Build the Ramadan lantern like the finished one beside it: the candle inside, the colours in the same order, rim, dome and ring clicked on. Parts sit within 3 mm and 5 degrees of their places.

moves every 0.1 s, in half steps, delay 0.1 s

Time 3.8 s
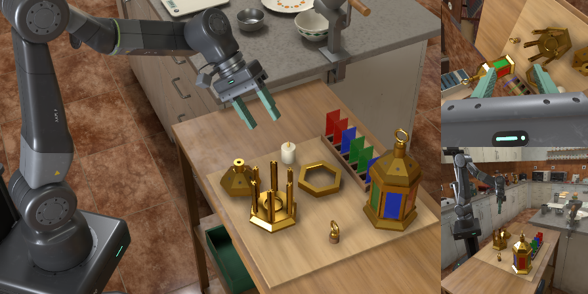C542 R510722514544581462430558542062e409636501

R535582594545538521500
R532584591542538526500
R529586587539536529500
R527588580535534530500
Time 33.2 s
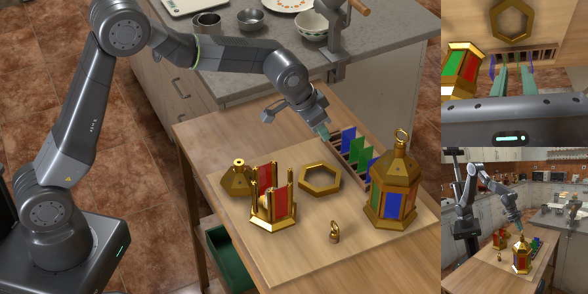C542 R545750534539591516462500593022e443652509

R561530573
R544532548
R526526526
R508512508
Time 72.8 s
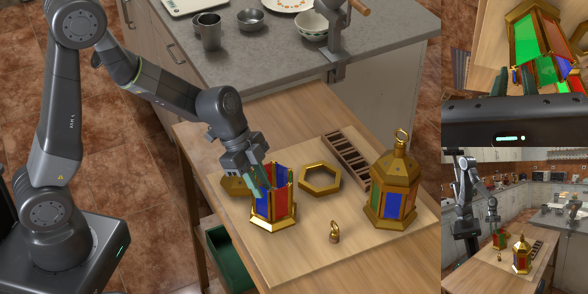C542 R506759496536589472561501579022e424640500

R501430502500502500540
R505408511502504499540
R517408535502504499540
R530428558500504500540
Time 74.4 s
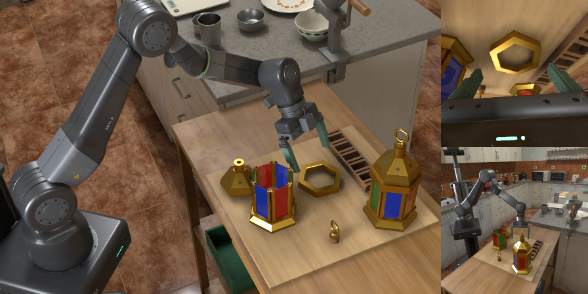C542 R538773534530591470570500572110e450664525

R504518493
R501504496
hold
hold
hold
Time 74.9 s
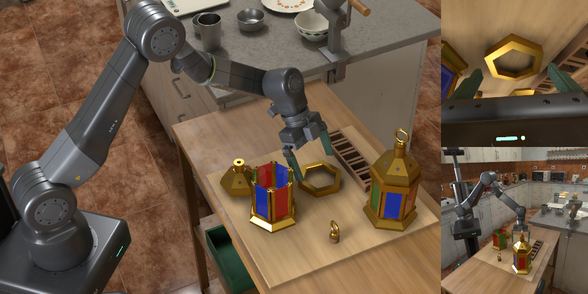C542 R539777533530591470570500572110e454667526

hold
hold
R496496499
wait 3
R501506498
R505516495
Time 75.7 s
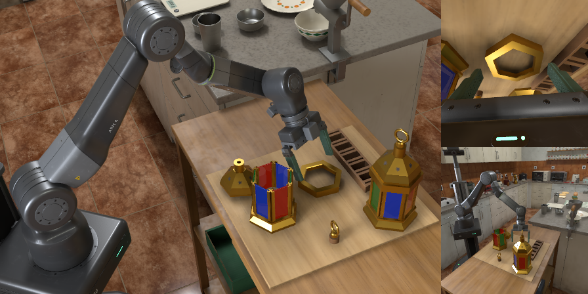C542 R539777533530591470570500572110e454667526

R508530490500502500500
R509536487
R508530490
R506518492
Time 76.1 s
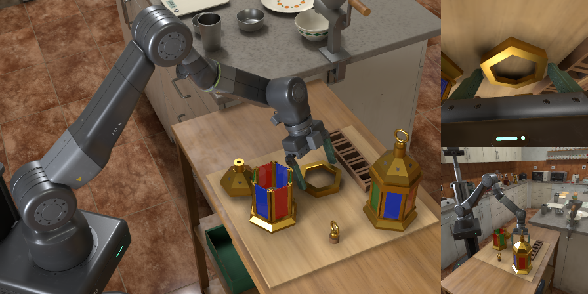C542 R541784531530591470570500571110e457671526

hold
R499500496
R498498499499500498477
hold
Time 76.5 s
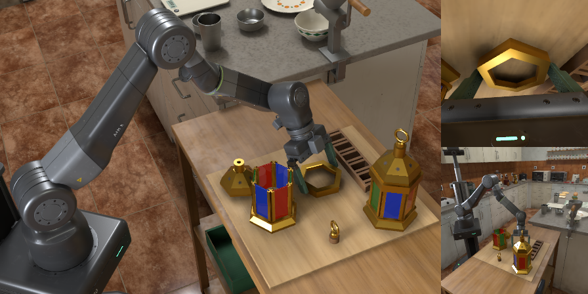C542 R542786530530590470570500571110e459672526

hold
hold
hold
hold
R498482499
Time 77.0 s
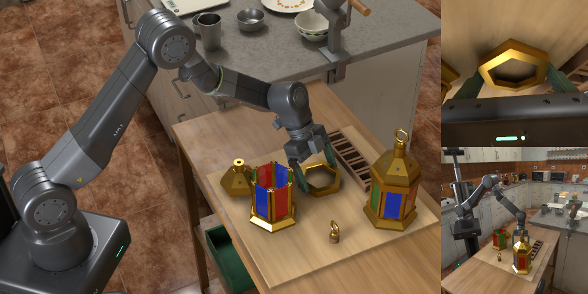C542 R542786530531590470570500571101e458672526

R498460499500498500500
R495430495
R490406492500496500500
R482394486500494500500
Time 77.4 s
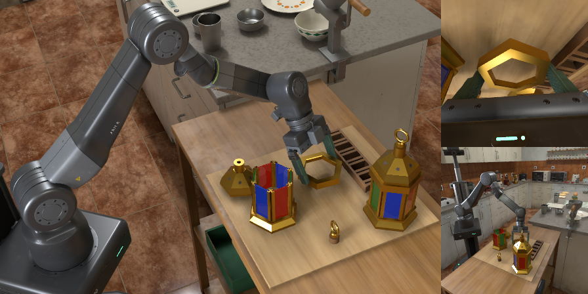C542 R542775530531590470569500572101e455668524

R473394478500494500500
R461402469500496500500
R450412459500496500500
R437426450500494500500
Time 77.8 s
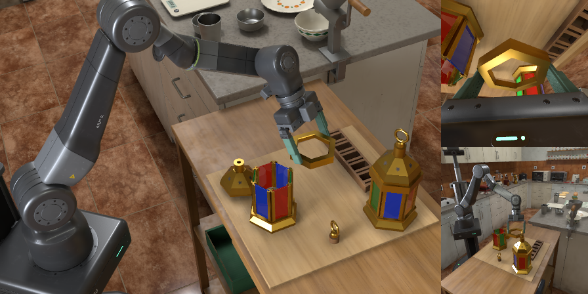C542 R535754525532590472566499575101e443655517

R429442442500494500500
R421466436498496501500
R419490435498496501500
R432518446501496502500
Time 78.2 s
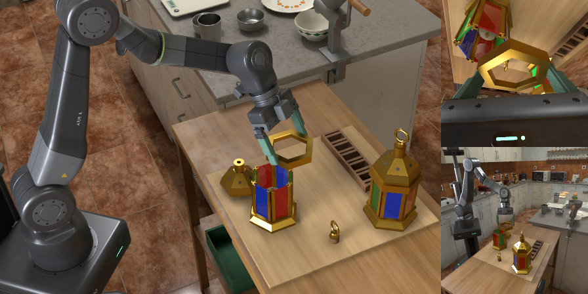C542 R520744512534590473563500578101e427643507

R450538461501496502500
R473540478
R492528492
R498514499
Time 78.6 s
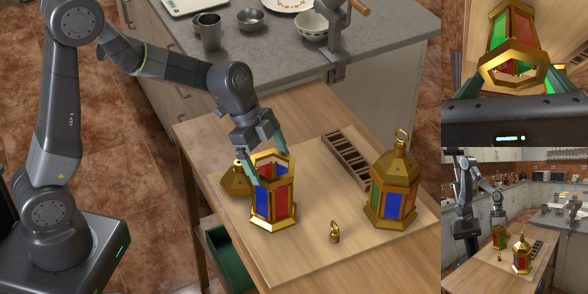C542 R511751505534590474561500579101e422640502

hold
hold
hold
R499502498
R501506498
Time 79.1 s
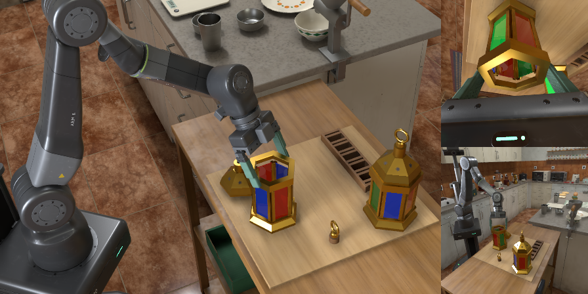C542 R511752505534590474561500579101e423640503

R499508498
R499508498
R498508499
R498508499
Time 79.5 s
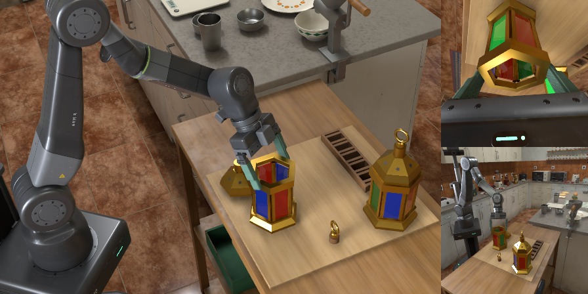C542 R511754505533590474561500579101e424641503

R500508500
R499510498
R499514498
R499520498502500501500
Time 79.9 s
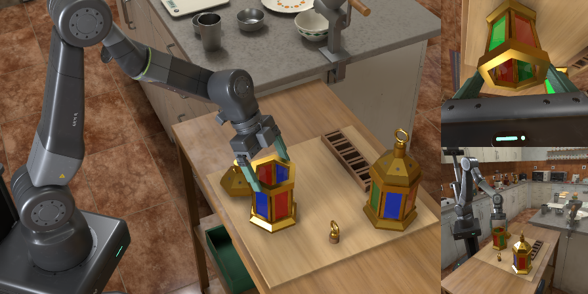C542 R511755505534590474561500579101e425641504

R501526498
R501530496503500503500
R501530496
hold
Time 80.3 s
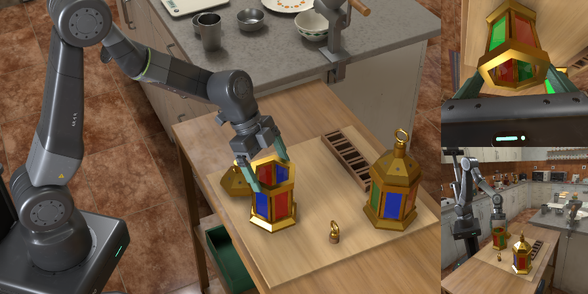C542 R511755505534590474561500579101e426642504

hold
R499514498501500502500
R499502498
R499496498500500500500
hold
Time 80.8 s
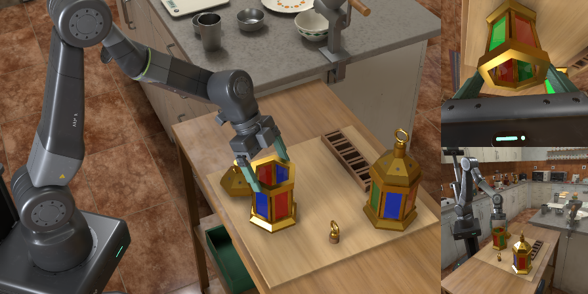C542 R511755505534590474561500579101e425642504

R499494498
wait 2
R498496499
R498498499500500500510
hold
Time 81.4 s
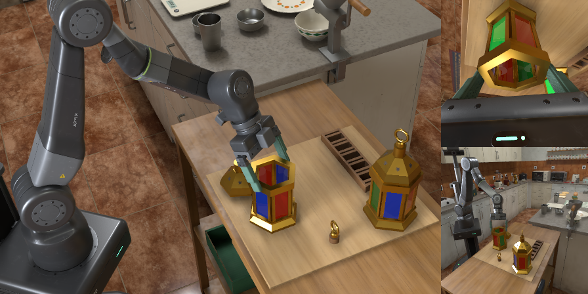C542 R511755505534590474561500579101e425641504

hold
hold
hold
hold
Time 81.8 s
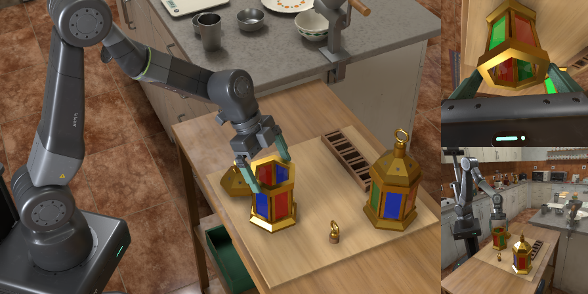C542 R511755505534590474561500579110e425641504

hold
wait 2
R498500499
R498502499
hold
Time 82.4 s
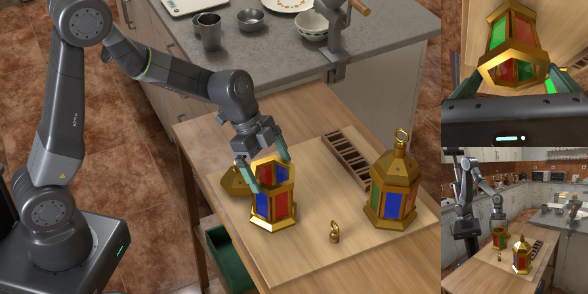C542 R511755505534590474561500579110e425641504

hold
hold
R493484504
R483468513500498500460
R460468536500486500460
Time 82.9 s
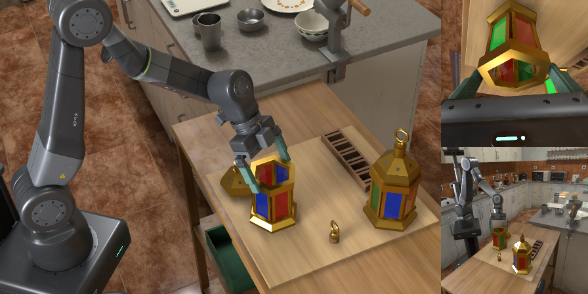C542 R511754505534590474561500579110e424641503

R439480558501476502460
R426498573502470501500
R425518578503466503460
R431538576503464503476
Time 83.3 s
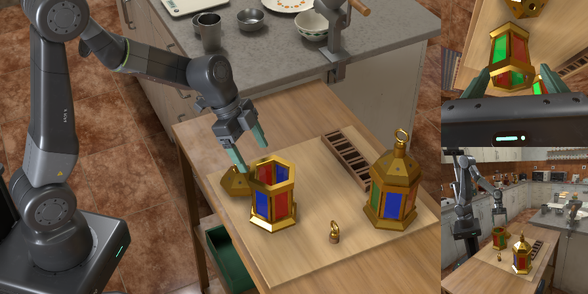C542 R499750517537591479549500587074e413637503

R441550567501468504500
R466550544501476504500
R493542519502484501500
R503524503
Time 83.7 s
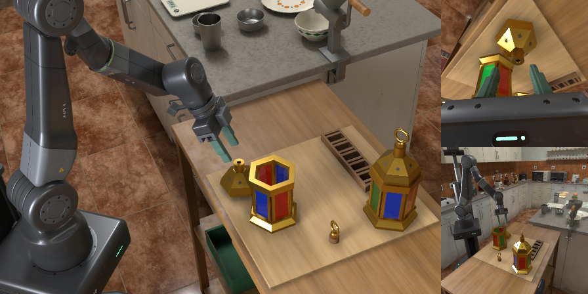C542 R488760531539592488527501596050e412638508

hold
hold
hold
hold
hold
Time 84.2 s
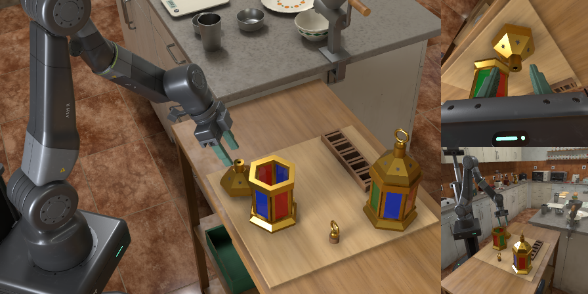C542 R488763531539592490525500597050e414639509

hold
R501498498
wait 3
R501508498
R507520496
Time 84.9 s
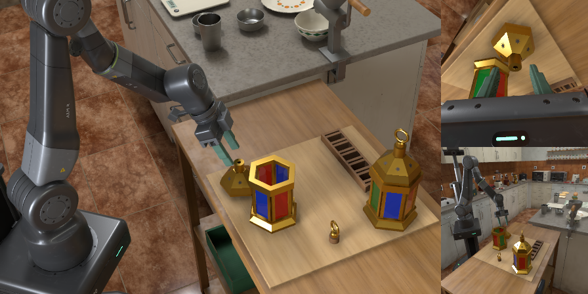C542 R488763531539592490525500597050e414639509

R514534496
R517540495
R515532496
R509520496
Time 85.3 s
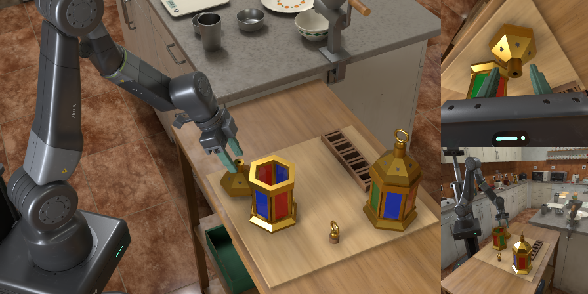C542 R491769531539592490525500597050e420642513

R503510497
R499502498
hold
R498498499500500500463
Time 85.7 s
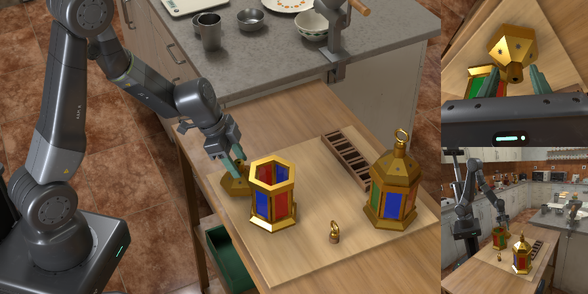C542 R492772530539592490525500597050e423643514

hold
hold
hold
hold
